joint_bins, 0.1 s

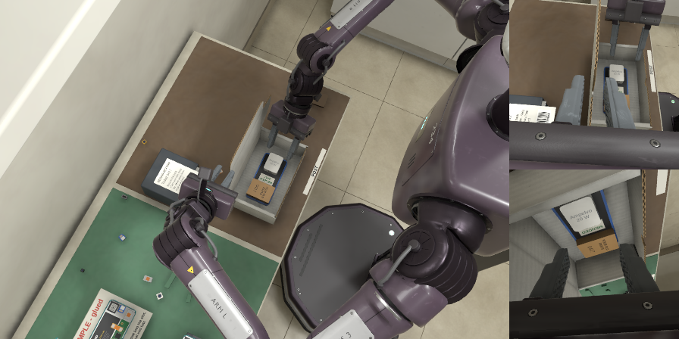R joints 60 46 -103 99 -34 -2 -123, 391 -58 102, 0 54 -84, -97 21 13, 51. L joints 42 57 -52 97 -61 22 30, 469 123 271, 0 -80 -59, -100 0 0, 20. Torso joints 882. Base. Camera 296 472 1345, 10 -34 -94, -91 -41 5

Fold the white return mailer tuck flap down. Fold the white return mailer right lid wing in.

128 137 134 137 122 128 153 119 128 128 128 128 128 128 128 47 128 128 128 128
